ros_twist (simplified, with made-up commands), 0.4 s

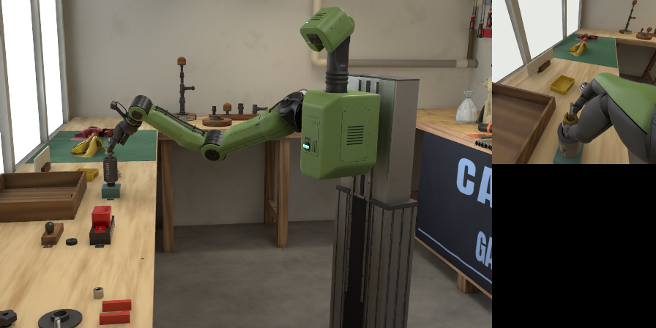R 561 -642 179, 48 -18 -86, -29 -96 3, 10, tips 16 29 124, 16 64 125, 6 44 67, -10 41 59. Base. Camera 982 1304 565, -43 -87 -22, -90 44 1

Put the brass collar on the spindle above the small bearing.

twist: {linear: {x: -0.003, y: 0.001, z: -0.001}, angular: {x: 0.00, y: 0.00, z: -0.01}}
gripper: {position: 0.007}
thumb: {thumb_x: -0.001, thumb_y: -0.009, thumb_z: 0.002}
index: {index_x: 0.000, index_y: 0.008, index_z: 0.002}
middle: {middle_x: 0.000, middle_y: 0.001, middle_z: -0.003}
ring: {ring_x: 0.000, ring_y: 0.000, ring_z: 0.000}
cmd_vel: {linear: {x: 0.000, y: 0.000}, angular: {z: 0.000}}
